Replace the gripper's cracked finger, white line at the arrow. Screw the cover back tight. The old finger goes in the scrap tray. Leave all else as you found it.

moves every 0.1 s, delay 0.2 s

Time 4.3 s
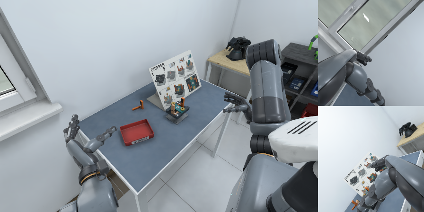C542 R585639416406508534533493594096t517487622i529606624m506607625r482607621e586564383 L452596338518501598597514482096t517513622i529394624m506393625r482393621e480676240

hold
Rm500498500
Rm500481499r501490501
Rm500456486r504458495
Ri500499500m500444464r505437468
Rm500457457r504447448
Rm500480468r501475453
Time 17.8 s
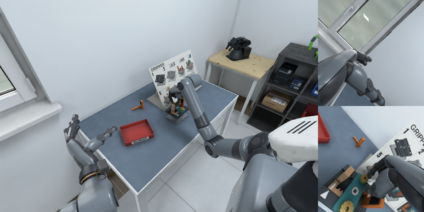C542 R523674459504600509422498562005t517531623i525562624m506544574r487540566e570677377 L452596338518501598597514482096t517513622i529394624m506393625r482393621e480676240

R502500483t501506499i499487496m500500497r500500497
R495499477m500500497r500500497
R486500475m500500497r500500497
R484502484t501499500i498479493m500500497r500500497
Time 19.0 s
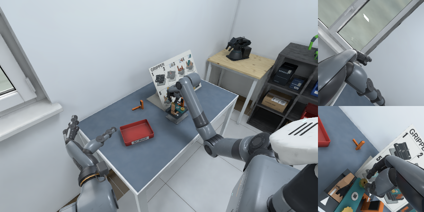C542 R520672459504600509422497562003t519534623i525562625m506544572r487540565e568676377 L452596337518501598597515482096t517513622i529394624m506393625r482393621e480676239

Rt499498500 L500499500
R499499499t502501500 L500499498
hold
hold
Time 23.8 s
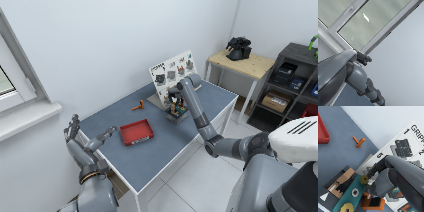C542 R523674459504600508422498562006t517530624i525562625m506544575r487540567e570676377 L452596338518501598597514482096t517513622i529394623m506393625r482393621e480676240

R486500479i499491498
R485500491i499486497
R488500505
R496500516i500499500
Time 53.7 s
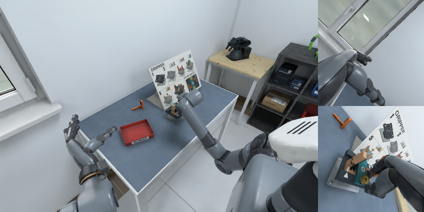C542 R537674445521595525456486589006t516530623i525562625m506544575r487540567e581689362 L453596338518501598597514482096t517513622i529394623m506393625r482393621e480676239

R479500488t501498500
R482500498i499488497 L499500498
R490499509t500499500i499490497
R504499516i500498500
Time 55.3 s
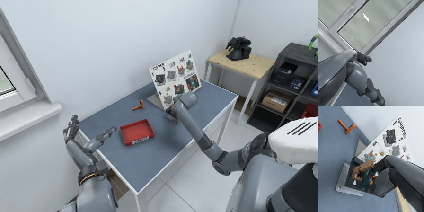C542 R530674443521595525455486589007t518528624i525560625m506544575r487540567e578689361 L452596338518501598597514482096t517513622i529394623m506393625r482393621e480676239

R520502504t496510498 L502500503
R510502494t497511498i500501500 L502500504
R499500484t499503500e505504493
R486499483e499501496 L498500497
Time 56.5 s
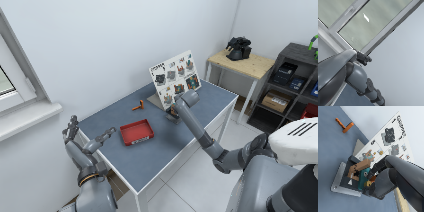C542 R533674445521595525456487589015t519521625i525561624m506544575r487540567e579688363 L452596337518500598597514482096t517513622i529394623m506393625r482393621e480675239

Rt499504499i500501500
R499499498t501500500 L499500498
hold
hold
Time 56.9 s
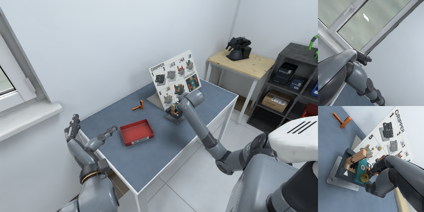C542 R538674445521595525456486589004t516533623i525562625m506544575r487540567e583689362 L453596338518501598597514482096t517513622i529394623m506393625r482393621e480675240

R500500501t500499500
R499500496
R497499488
R491500485
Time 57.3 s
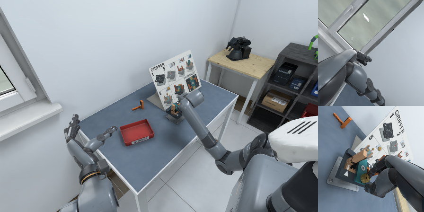C542 R537674445521595525456486589005t517531623i525562625m506544575r487540567e582689362 L452596338518501598597514482096t517513622i529394623m506393625r482393621e480676239

R482501486i500494499
R481500493i499489498
R486500504i499488498
R497500514i500496499
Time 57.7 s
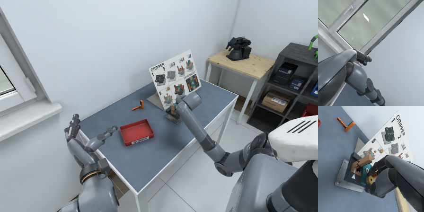C542 R532674440521595525456486589008t517531623i525567626m506544575r487540567e581689360 L452596338518501598597514482096t517513622i529394623m506393625r482393621e480675239

R510500518i500501500 L501499501
R518500514
R523502508t496508499 L501500502
R517502499t496512498
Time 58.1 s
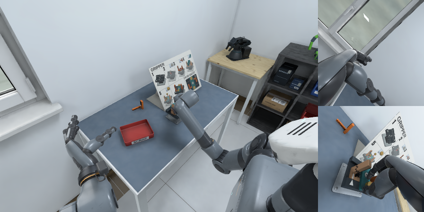C542 R531674444521595525455487589014t521522625i525561624m506544575r487540567e579688363 L452596337518501598597514482096t517513622i529394623m506393625r482393621e480675239

R504501488
R491499482t500501500
R481499484 L499500497
R479500492i499491498 L499500498
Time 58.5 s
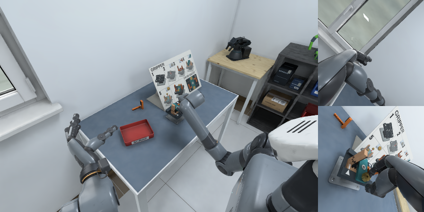C542 R537674443521595525456486589006t516532623i525567626m506544575r487540567e582689361 L453596339519501598597514482096t517513622i529394623m506393625r482393621e480675239

R484500503t500499500i499488498 L499500497
R496500513t500499500
R509500518i500499500 L501500501
R519500515i500502501 L501500502
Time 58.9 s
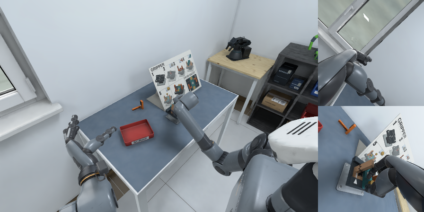C542 R530674442521594525456486589005t517531623i525561625m506544575r487540567e579689361 L452596337518501598597514482096t517513622i529394623m506393625r482393621e480675239

R523502508t496507499
R517502499t496512498 L502499505
R505501488t499507499
R492500483t500501500 L499500498
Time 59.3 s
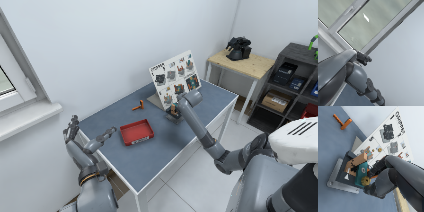C542 R536674446521595525456487589008t517528624i525562625m506544575r487540567e581688362 L453596338518501598597514482096t517513622i529394623m506393625r482393621e480675239

R481499484i500498499
R479500492i499491497 L499500498
R484500504i499488497 L499500497
R496499513i500495499
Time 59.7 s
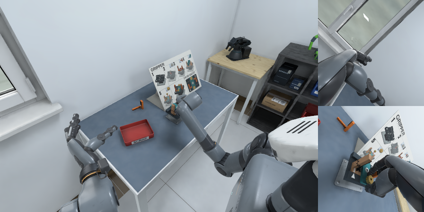C542 R532674440521595525456486589008t516531624i525568626m506544575r487540567e581690359 L453596338519501598597514482096t517513622i529394623m506393625r482393621e480675240

R510500517i500500501 L501500502
R519500515 L501500502
R522502509t497508498i500502500
R516502499t497511498
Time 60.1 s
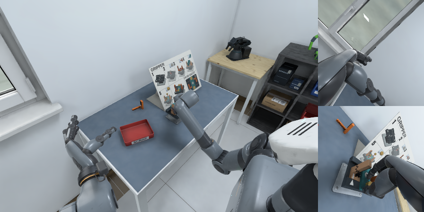C542 R532674444521595525455487589014t520522625i525561625m506544575r487540567e578688362 L452596337518501598597514482096t517513622i529394623m506393625r482393621e480675239

R504501487t500505499 L500500502
R491499482t500501500 L499500498
R482499485t501499501
R481500493i499490498
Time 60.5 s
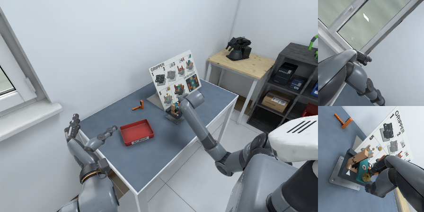C542 R537674443521595525456486589007t516532623i525568626m506544575r487540567e582689360 L453596338518501598597514482096t517513622i529394623m506393625r482393621e480675239

R487500505t500499500i499490498e495496508
R498500514i500497500
R509500517i500500501
R517500514
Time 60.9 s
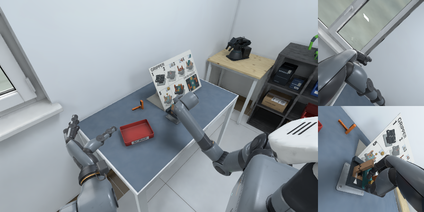C542 R530674442521594525456486589006t517530624i525561624m506544575r487540567e579689361 L452596338518501598597514482096t517513622i529394623m506393625r482393621e480675239

R521501508t498509498i500501500
R514501498t500511498
R503500486t500505499
R491499482t500501500
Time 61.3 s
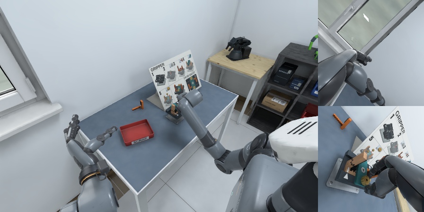C542 R537674446521595525456487589007t516529623i525562625m506544575r487540567e581688363 L453596338518501598597514482096t517513622i529394623m506393625r482393621e480675239

R482500485t501498500
R482501493i499490498
R488500505t500499501i499490498
R497499514i500497499
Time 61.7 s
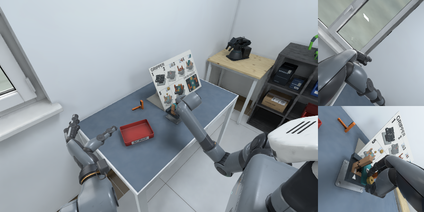C542 R532674440521595525456486589007t517531623i525566626m506544575r487540567e581690360 L452596338518501598597514482096t517513622i529394623m506393625r482393621e480675239

R509500518i500501500
R517500514t499503499
R521502508t497509498
R514502498t500511497
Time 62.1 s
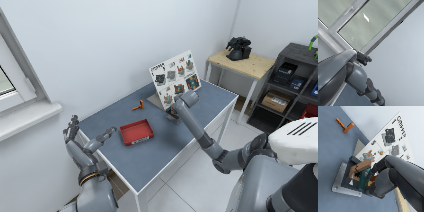C542 R532674445521595525456487589015t518521625i525561625m506544575r487540567e579688363 L452596337518501598597514482096t517513622i529394623m506393625r482393621e480675239

R503500486t500505499
R492499481t501500500
R482500485
R482500494i499490498
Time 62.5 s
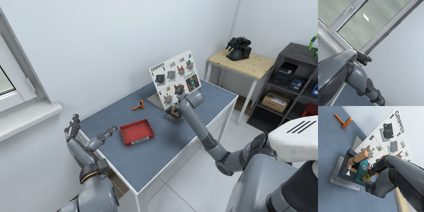C542 R537674443521595525456486589007t516532623i525569626m506544575r487540567e582689361 L453596338518501598597514482096t517513622i529394623m506393625r482393621e480675239

R488500505i499489498
R497500514i500497499
R509500518i500501500
R517500513
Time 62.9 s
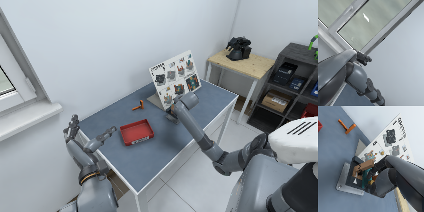C542 R530674442521595525456486589005t517530623i525561625m506544575r487540567e579689361 L452596338518501598597514482096t517513622i529394623m506393625r482393621e480675239

R520502506t497509499
R514502501t499511498
R506500498
Rt500501500
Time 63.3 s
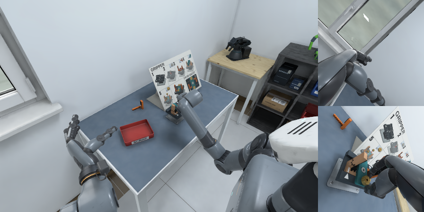C542 R536674446521595525456487589007t517529624i525562625m506544575r487540567e581689362 L453596338518501598597514482096t517513622i529394624m506393625r482393621e480675239

Rt500498500
hold
Rt500492500i500506500
Rt501492500i501507500
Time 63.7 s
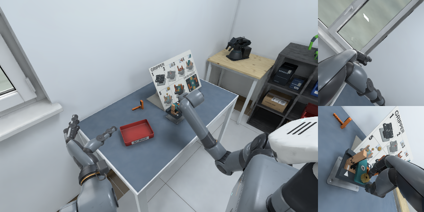C542 R537674445521595525456486589005t516531623i525562625m506544575r487540567e582689361 L452596338518501598597514482096t517513622i529394623m506393625r482393621e480675239

R498500499499501502500
R497499498497501505500t500497500
R496499498495502507500
R495499498494503509500
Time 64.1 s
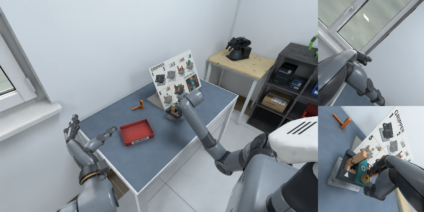C542 R537674445519595524457487589016t517524623i526569625m506544575r487540567e581689361 L452596338518501598597514482096t517513622i529394623m506393625r482393621e480675239

R495499498495502509500
R497499498496501506500
R499500499498501503500
hold
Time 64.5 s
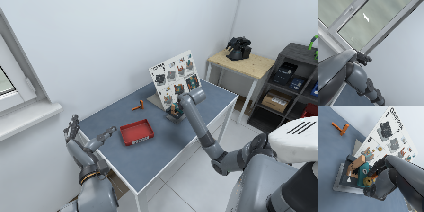C542 R534674444508598516461489591017t517523623i526569625m506544575r487540567e577688361 L452596338518501598597514482096t517513622i529394623m506393625r482393621e480675239

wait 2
Rt500504500i500496500
hold
R500500500500499500500t500504500
Rt500503500i500496500
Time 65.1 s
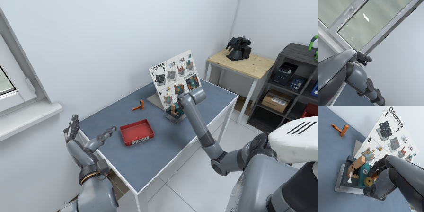C542 R534674444506599514462489592016t517524623i526569625m506544575r487540567e576688360 L452596338518501598597514482096t517513622i529394623m506393625r482393621e480675239

Rt500503500i500496500
R500499500500498500500t500498500i500496500
R500499500500493500500t501504499i500496499r500500499
R500500500500490500500t501510498i499491497m500500497r500500497
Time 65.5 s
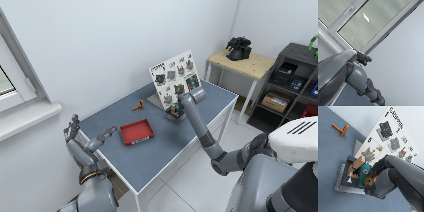C542 R534674444506599515461489591010t517527623i525565625m506544575r487540567e577688360 L452596338518501598597514482096t517513622i529394623m506393625r482393621e480675239

R501500500500493500500t502516496i499487495
Rm500500497r500500497
Rt503516496i499486495m500500497r500500497
Rt503515496m500500497r500500497
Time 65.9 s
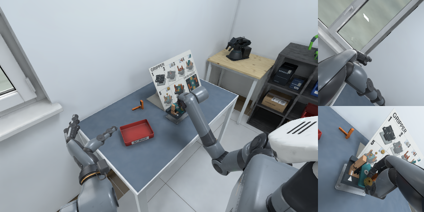C542 R534674444505599515451489587008t516528623i525563624m506544573r487540564e578689361 L452596338518501598597514482096t517513622i529394623m506393625r482393621e480675239

R500499500m500500497r500500497
R500498500m500500497r500500497
R500496500
R500495500m500500497r500501498
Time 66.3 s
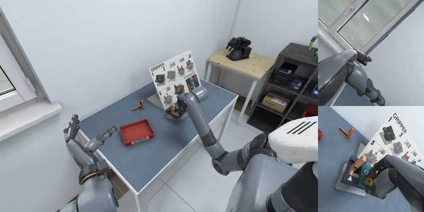C542 R534674444505599515451489587008t516529623i525562624m506544569r487540561e578688361 L452596338518501598597514482096t517513622i529394623m506393625r482393621e480675239

hold
R500498500
Rm500501498r500501499
hold
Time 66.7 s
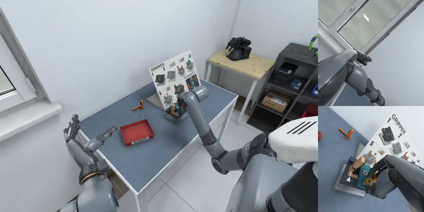C542 R534672444505599515451489587008t515529623i525562624m506544566r487541558e577688362 L452596338518501598597514482096t517513622i529394623m506393625r482393621e480675239

R500500499
R500498499t504515496r500501499
R500489500
R502479501
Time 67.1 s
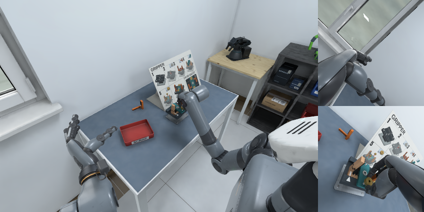C542 R534672444505599515451489587008t515529623i525562624m506545564r487542557e577688362 L452596338518501598597514482096t517513622i529394623m506393625r482393621e480675239

R512475507499501501500
R524475514498501501500
R534485520497502501500
R540497523497503501500
